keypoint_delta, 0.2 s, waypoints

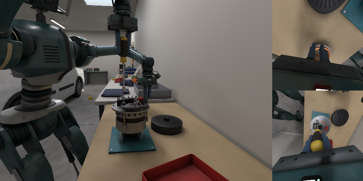R -53 -60 569, 0 100 4, 88 -2 47, 29. L 70 195 813, 0 100 0, -90 0 -43, 15. Base. Camera 327, 0 19 98, 100 0 0

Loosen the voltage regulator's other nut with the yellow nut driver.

R503500485522499526476501481 L500500500 B500500500
